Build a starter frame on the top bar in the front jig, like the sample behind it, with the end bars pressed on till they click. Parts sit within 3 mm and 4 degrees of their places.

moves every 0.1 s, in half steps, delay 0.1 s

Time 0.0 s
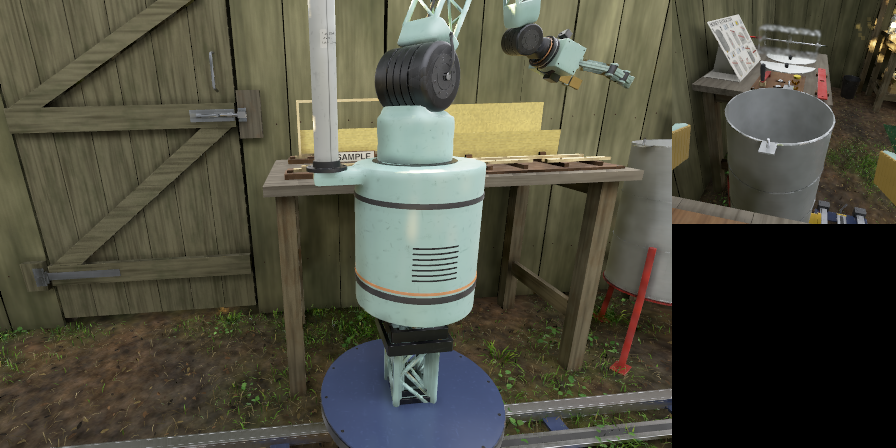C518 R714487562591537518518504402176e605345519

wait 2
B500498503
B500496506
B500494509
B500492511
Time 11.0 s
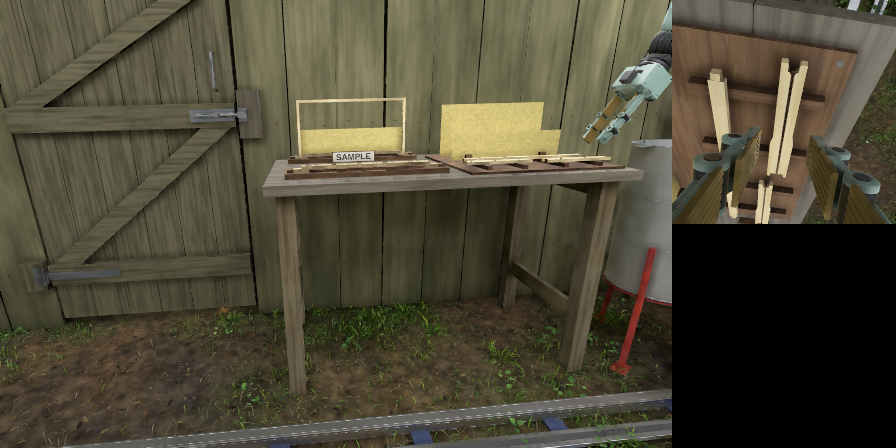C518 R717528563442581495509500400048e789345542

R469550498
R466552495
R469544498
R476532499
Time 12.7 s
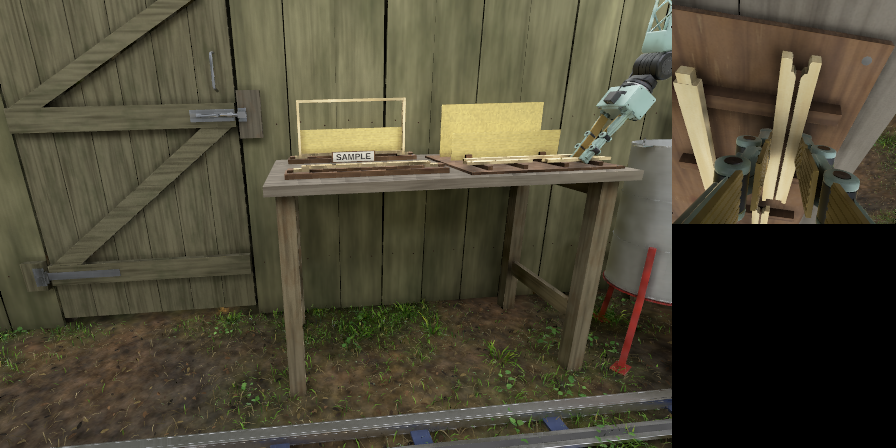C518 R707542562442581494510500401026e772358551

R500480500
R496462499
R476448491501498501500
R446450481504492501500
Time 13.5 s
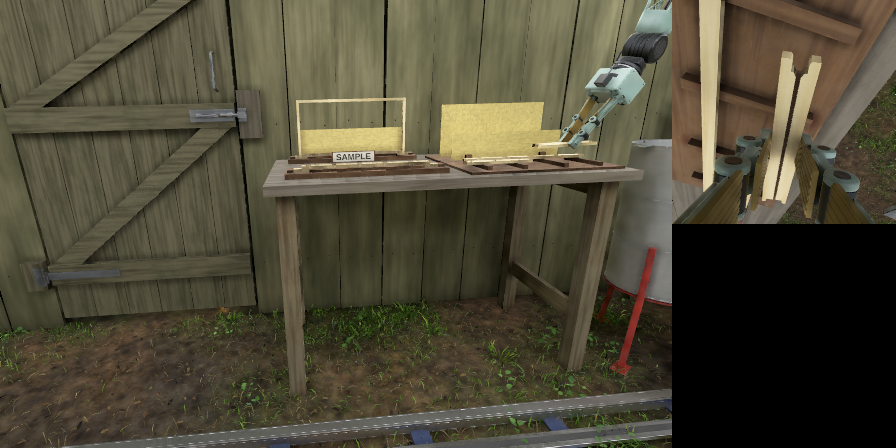C518 R689528556441581493527512404026e774350537

R393472462531452513500
R394476463531454513500
R394478463531454513500
R393478464533454515500
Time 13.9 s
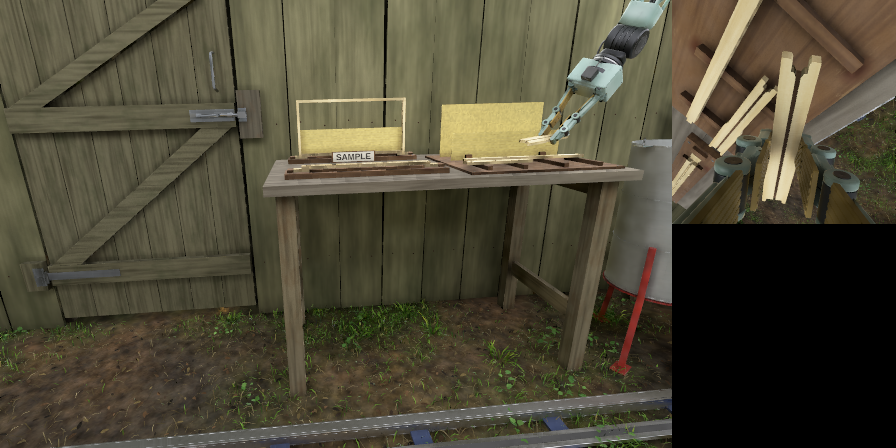C518 R667523548439579492555534424026e766351529

R392478463533454515500
R393480462534456516500
R394482463533456518500
R393480464533456518500
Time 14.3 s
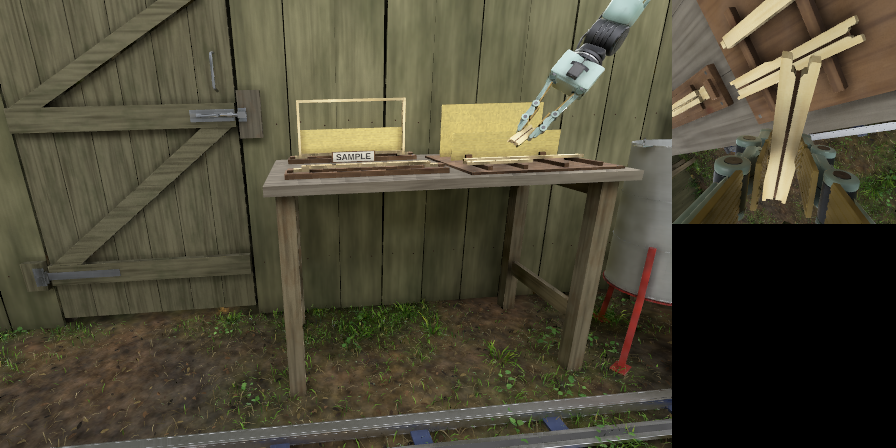C518 R645519541436576490572554456026e758354523

R396480464533458515500
R403484466533462515500
R416486472527468515500
R432488476522472512500
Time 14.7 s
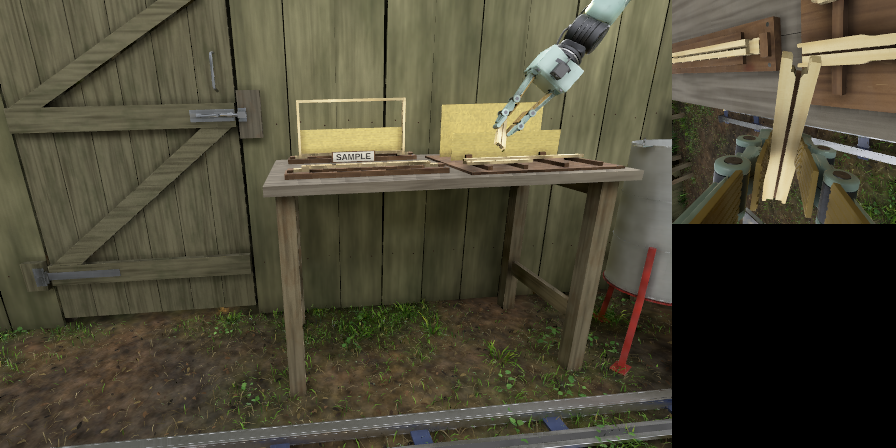C518 R624515533433574488574566492026e749359518

R450490483516480510500
R463494487512486508500
R480496495506492506500
hold
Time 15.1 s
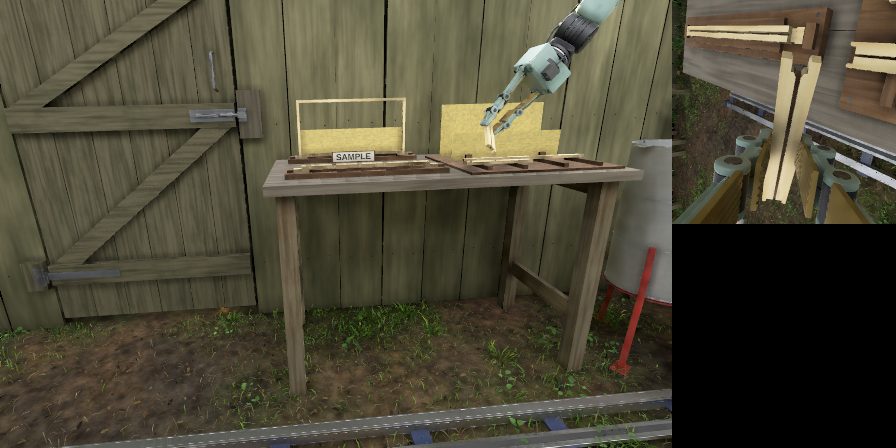C518 R614513530431571487571570510026e744362516

hold
hold
hold
hold
B503499498
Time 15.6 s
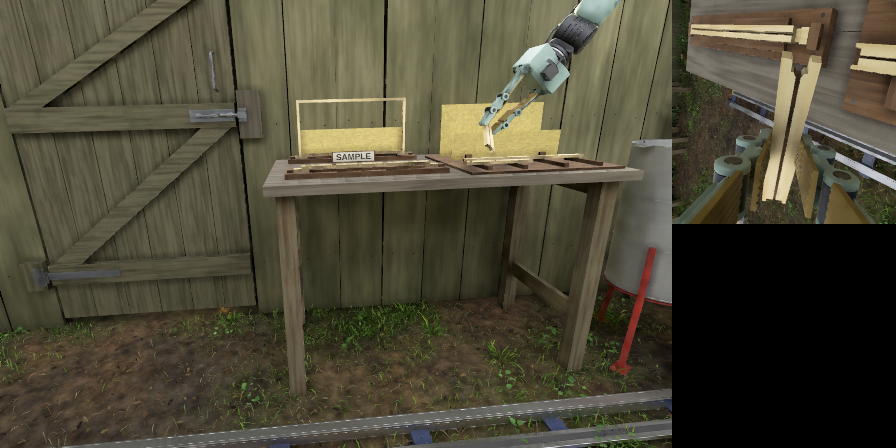C518 R614513530431571486570570510026e744363516

B512495494
R499502499 B525489487
B538483480
B549480474
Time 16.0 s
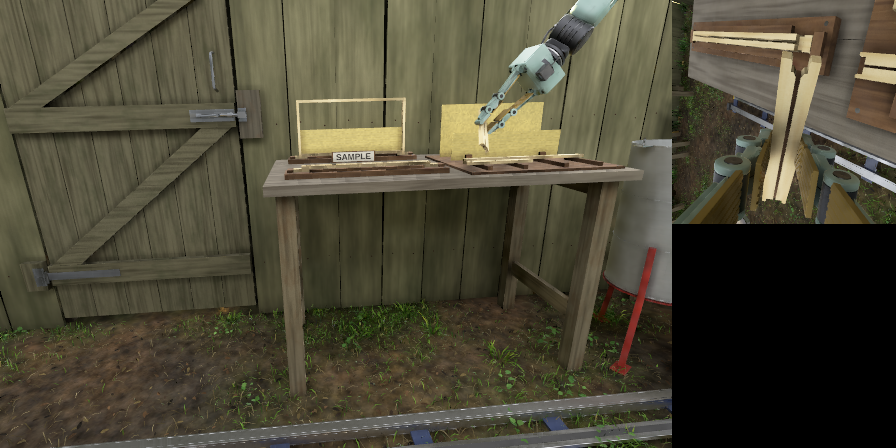C518 R610513534430571488570571509026e739363518

B556478471
B559477469
B559478470
R501498499 B555482472
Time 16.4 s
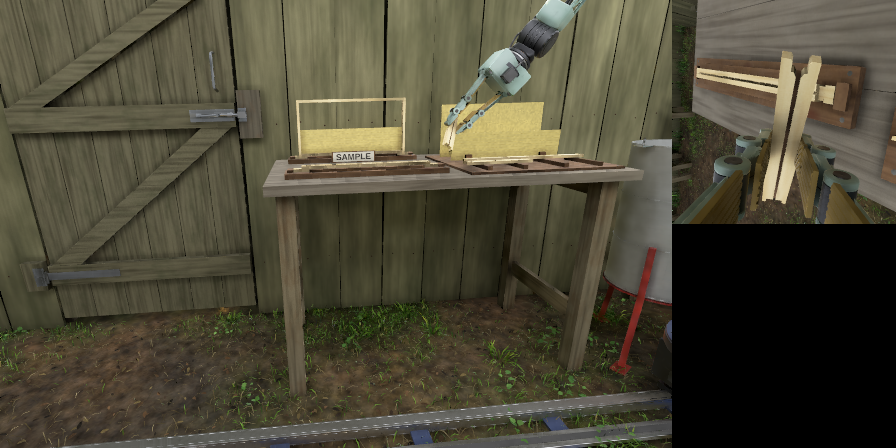C518 R590514551430571493571570503026e718363524

B547486476
B536489481
B524493487
hold
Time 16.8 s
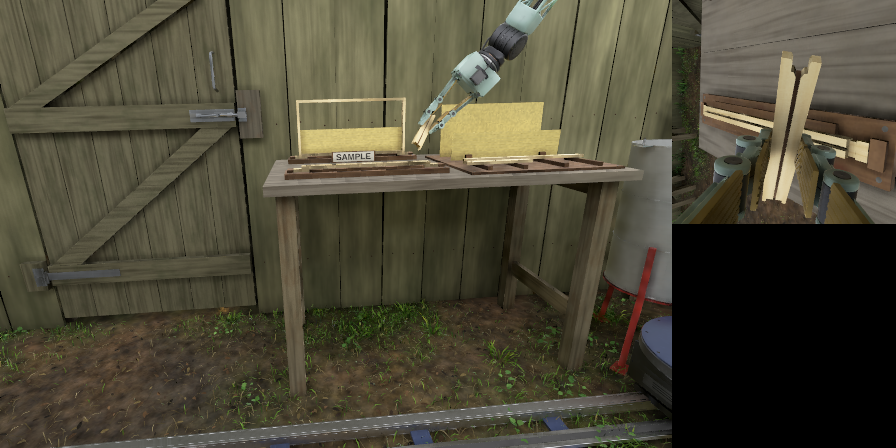C518 R575514565430571498571570498026e700363530

hold
hold
hold
hold
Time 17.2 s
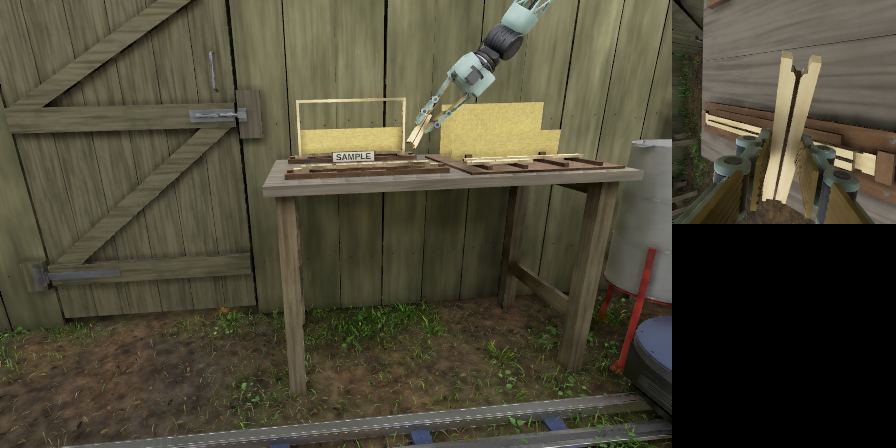C518 R573513567430571499571570497026e698363531

hold
R483498498503498500500
R464494494504494501500
R439492489514486502500
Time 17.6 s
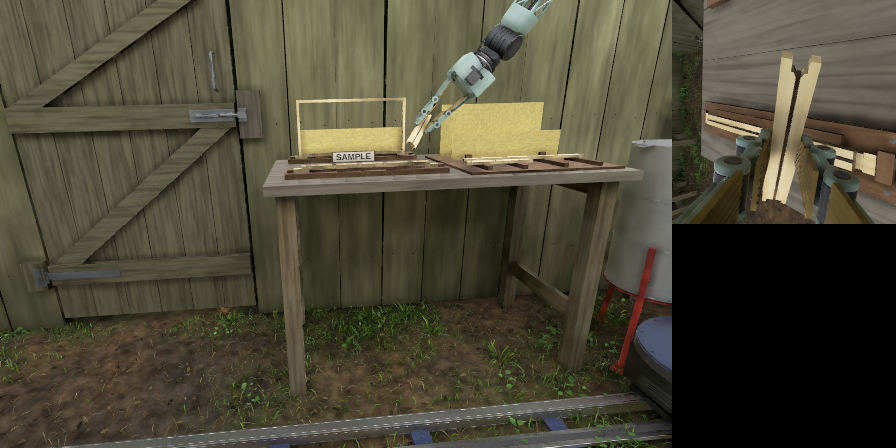C518 R572513567429571499571571498026e698363530

R420486488524476507500
R403482482534466508500
R394480484538462509500
R386478483540460510500
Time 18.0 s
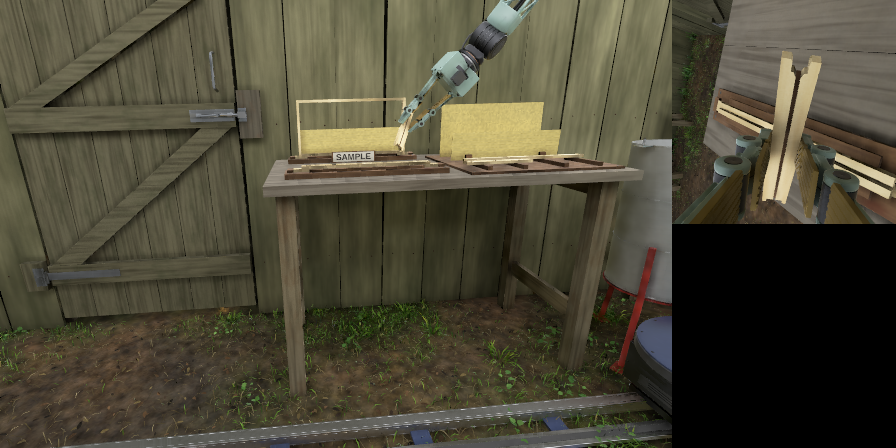C518 R557511564429570498568570521026e691368529

R385480482541460512500
R385478482541460512500
R386478480541462512500
R385478482543462513500
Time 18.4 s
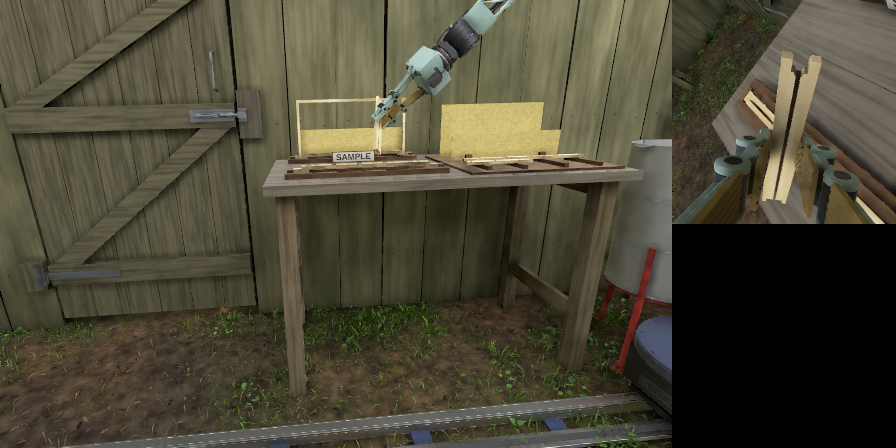C518 R534508561427568497554561559026e680377527

R384480480541460515500
R385482482541462515500
R385482482543462516500
R382482479544462515500
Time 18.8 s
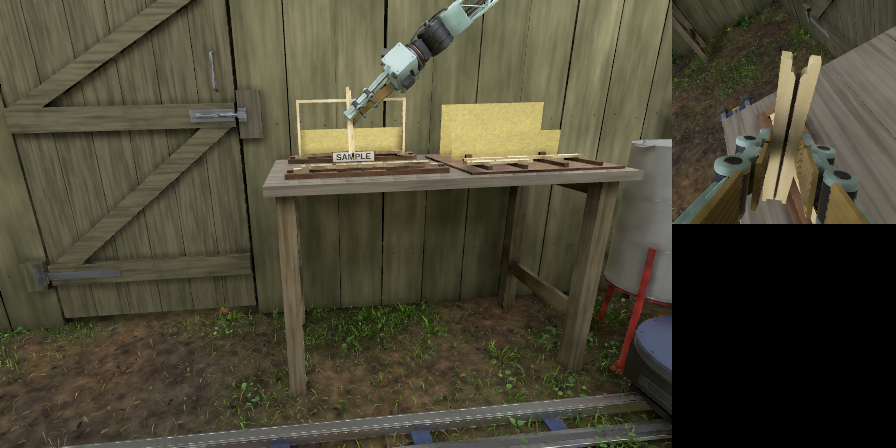C518 R511504558425565495530541586026e669388525

R381484480544464515500
R388488481541466515500
R393492481537470516500
R408496484526478514500
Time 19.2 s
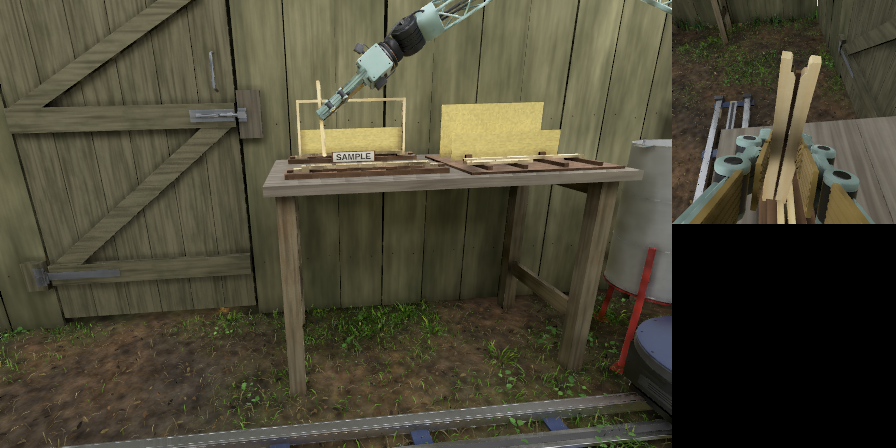C518 R488502554423563494503513599026e657405523

R425502486514488511500
R452510490
R472518492
hold
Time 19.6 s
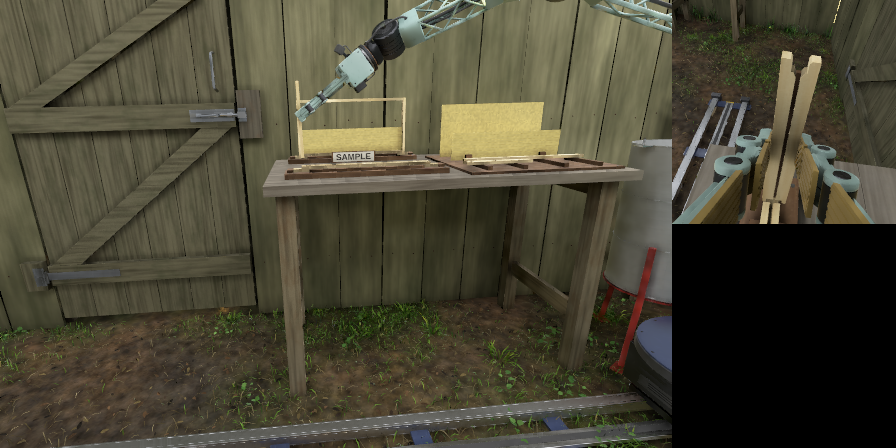C518 R473503552421560494492500600026e649420523

hold
R501498501
hold
hold
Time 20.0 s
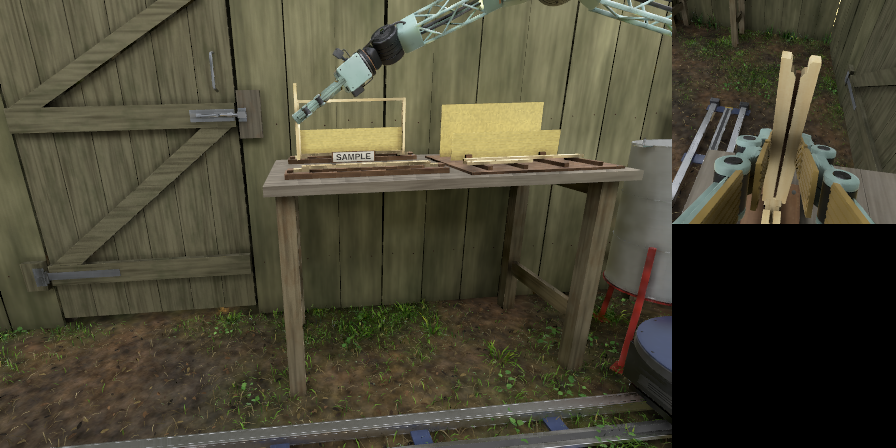C518 R471504551419559494492500600026e648422523

hold
R500514500
R501530499
R500532500
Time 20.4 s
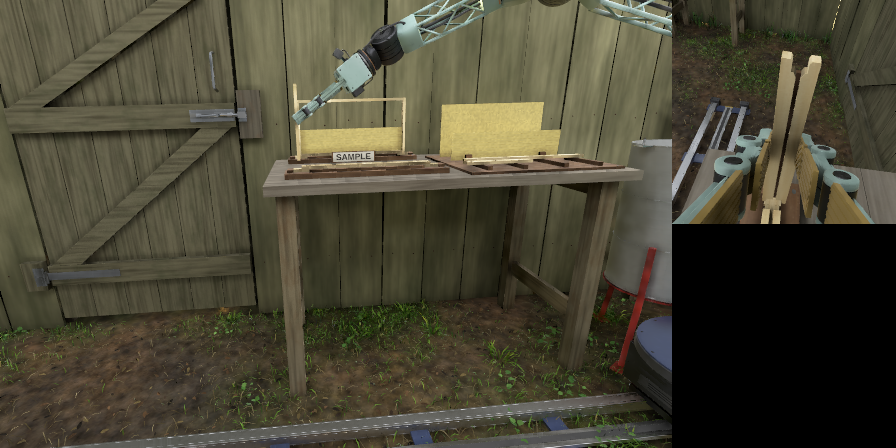C518 R471505551419559494492500600026e648422523

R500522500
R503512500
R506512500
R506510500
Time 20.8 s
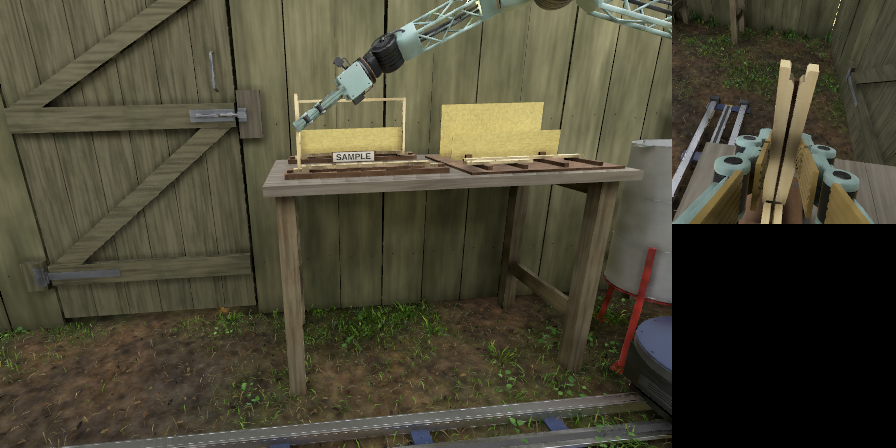C518 R472511551419559494492500600026e647424523

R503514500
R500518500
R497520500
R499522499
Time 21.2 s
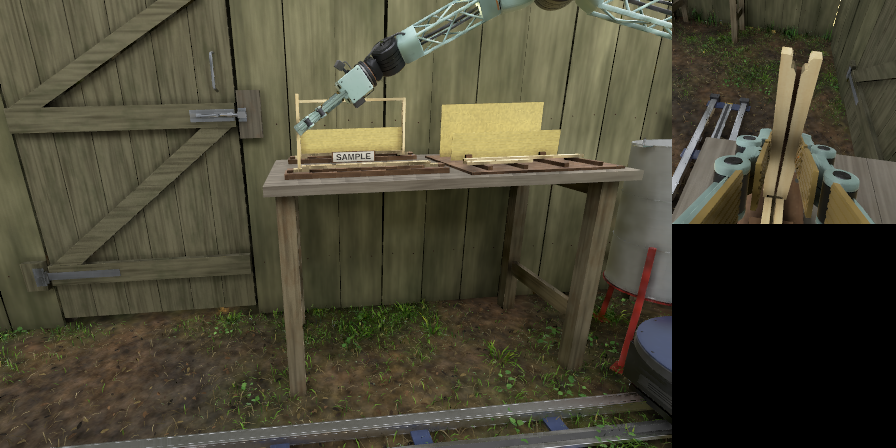C518 R472513551419559494492500600026e647424523

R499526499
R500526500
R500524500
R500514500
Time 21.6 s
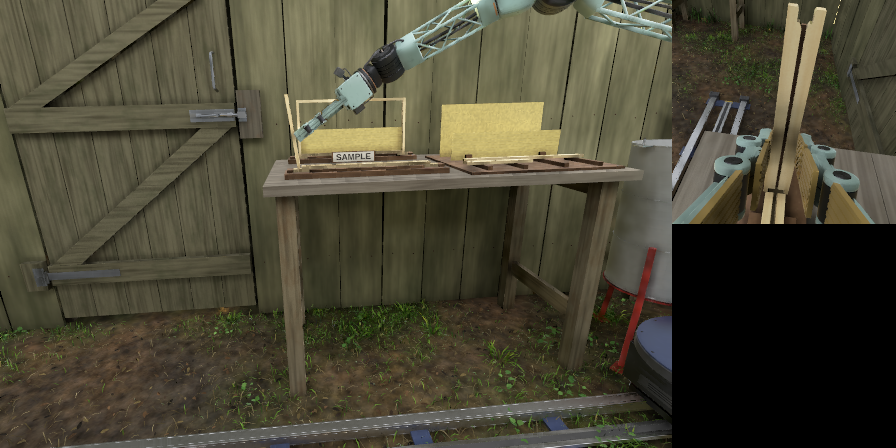C518 R472518551419559494492500600023e646427523

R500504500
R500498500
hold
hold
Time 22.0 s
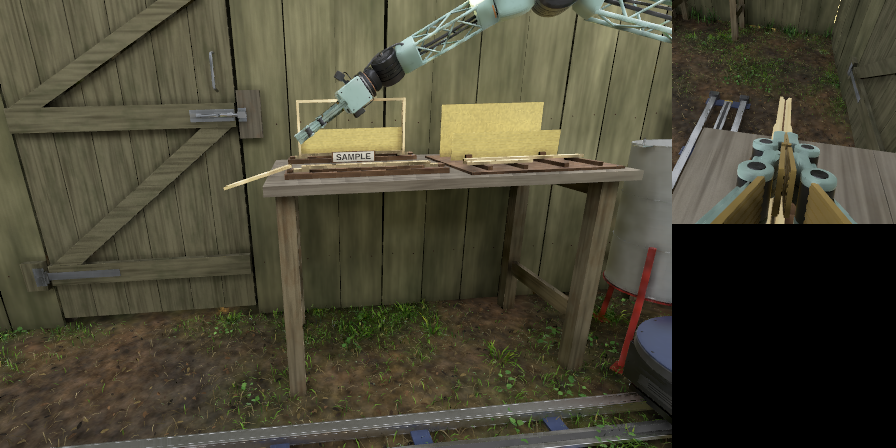C518 R472520551419559494492500600000e645428523

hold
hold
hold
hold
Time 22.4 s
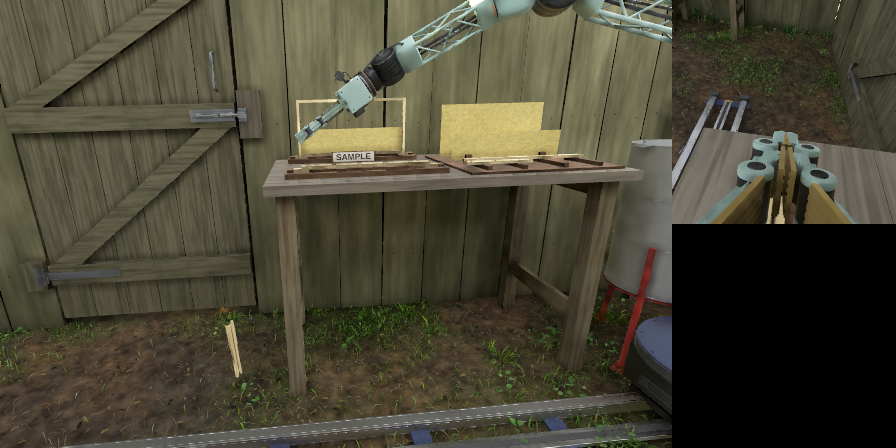C518 R472520551419559494492500600000e645428523

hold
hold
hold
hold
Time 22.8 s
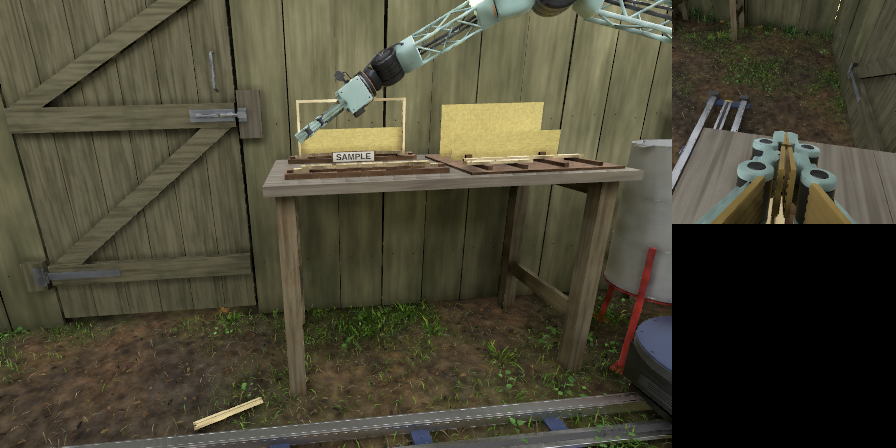C518 R472520551419559494492500600000e645428523

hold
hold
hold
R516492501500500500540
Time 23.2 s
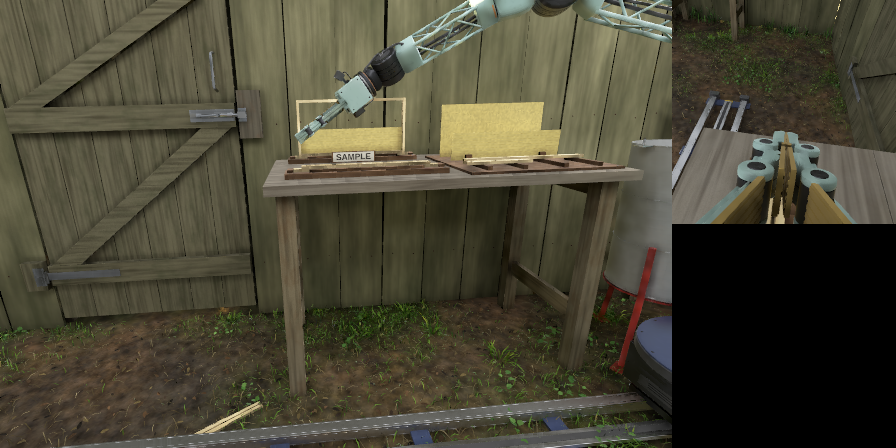C518 R472520551419559494492500600000e645428523

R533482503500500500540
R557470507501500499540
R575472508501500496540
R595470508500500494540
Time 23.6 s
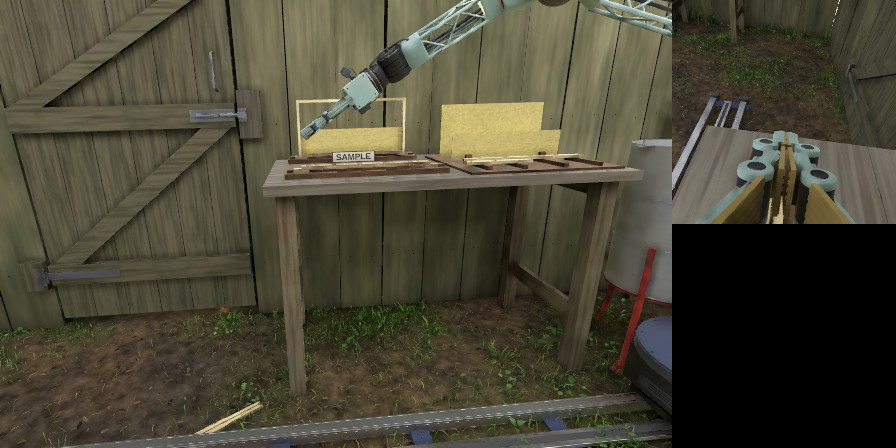C518 R478517552419558494493499600000e649419524

R606472507500498492540
R612478510498498490540
R615484510500498489540
R615486507500498489540
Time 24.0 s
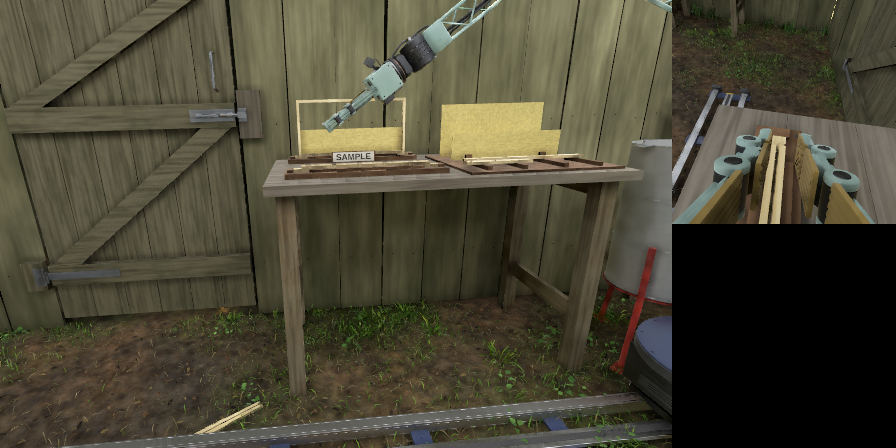C518 R498511554420560495493499600034e661399524

R615488507500498489540
R616492509500498489540
R615492507498498490540
R613492506497498489540
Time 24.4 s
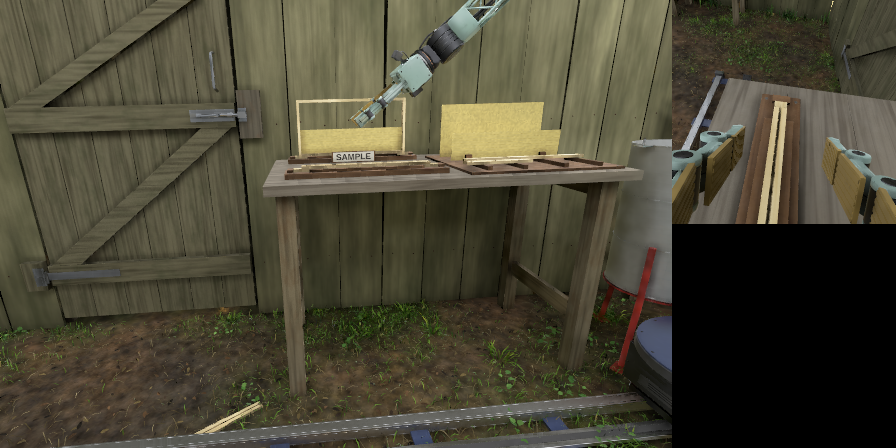C518 R522508556423563496493499600091e674382525

R615496507498498487540
R615496507500498489531
R615496507500498489500
R615496510500498489500
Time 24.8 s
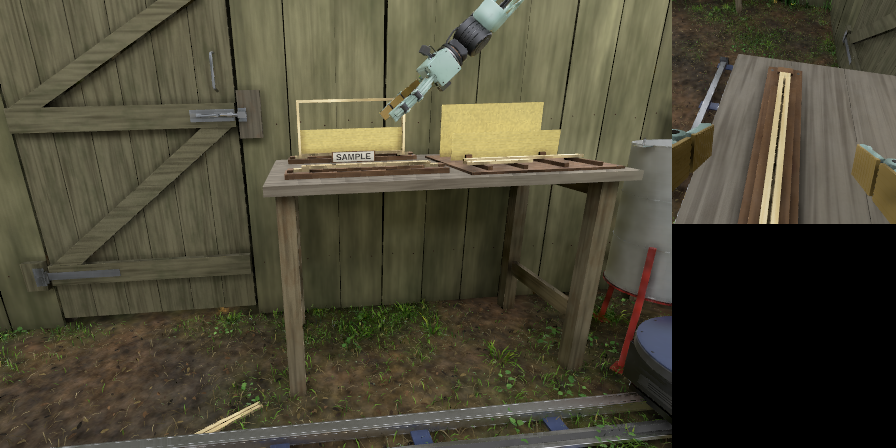C518 R545506558425567496493499600149e687370525

R613498509498498490500
R613498509498498490500
R615498507500498489500
R615498507500498489500
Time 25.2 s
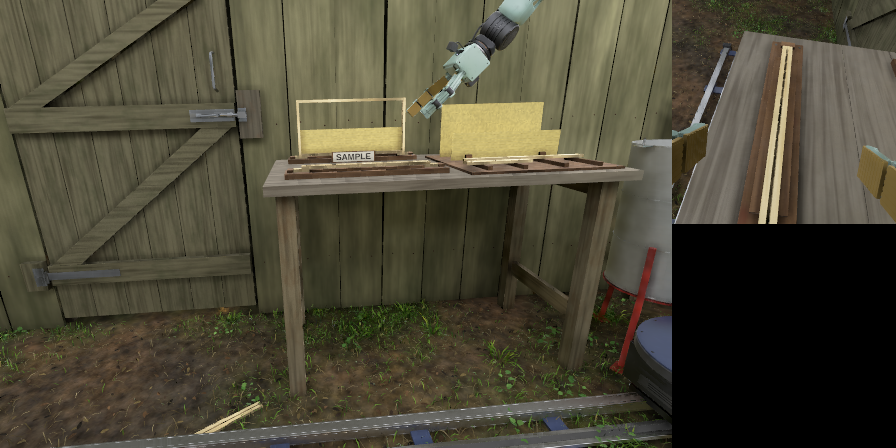C518 R568504560428569496494499600151e700359526

R613498509498498490500
R612498510498498490500
R613498509500498489500
R613498509500498489500
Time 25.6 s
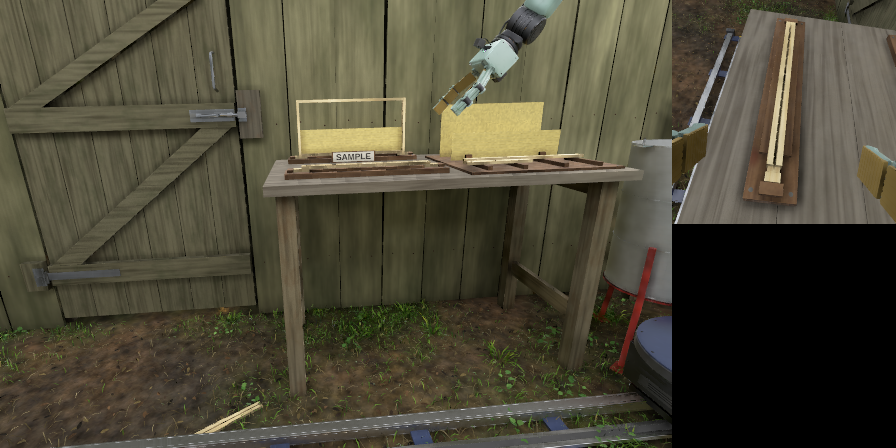C518 R592503562431572496493499600151e714351526

R613498509498498490500
R613498509498500490500
R613500509500500489500
R612498510500498489500
